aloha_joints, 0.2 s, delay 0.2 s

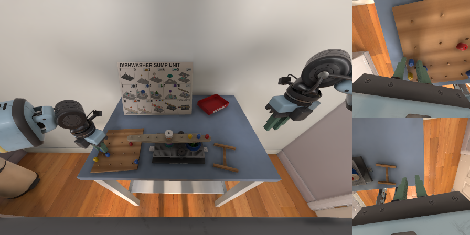R joints 132 65 -103 112 -81 92 -140, 448 -342 162, 0 0 -100, 11 -99 0, 21. L joints 116 64 -107 114 85 -76 32, 438 327 24, 0 0 -100, -32 -95 0, 28. Torso joints 435. Base. Head 0 46. Camera 179 0 487, 69 0 -72, 0 -100 0
[2.018, 1.117, -1.862, 1.995, 1.483, -1.332, 0.556, 0.26, 2.312, 1.140, -1.790, 1.956, -1.410, 1.598, -2.449, 0.19, 0.435, 0.000, 0.000, 0.000, 0.001, 0.803]

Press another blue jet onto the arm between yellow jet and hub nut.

[2.017, 1.117, -1.862, 1.994, 1.483, -1.331, 0.556, 0.07, 2.312, 1.139, -1.790, 1.955, -1.410, 1.598, -2.449, 0.19, 0.435, 0.000, 0.000, 0.000, 0.000, 0.802]
